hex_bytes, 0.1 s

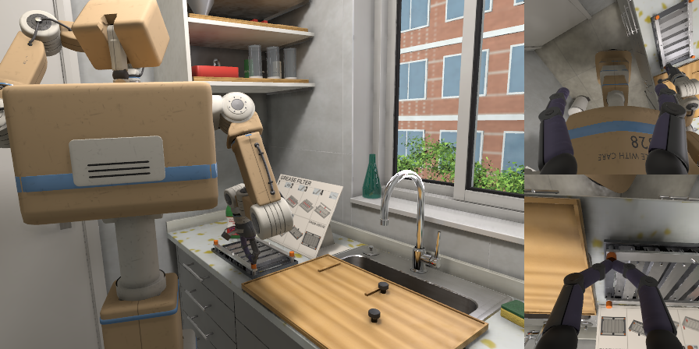R -51 488 1127, 17 98 11, -56 0 83, 0, tips 0 -6 146, 0 7 146. L -414 48 1150, 0 100 0, 98 0 20, 126, tips 0 75 146, 0 -74 147. Base. Camera 552, -1 17 99, 100 4 0

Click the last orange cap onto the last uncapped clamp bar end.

800800800800800800FFF80085C7CB8007837C67FC7FC7FF800800800000800800800800800800800800800
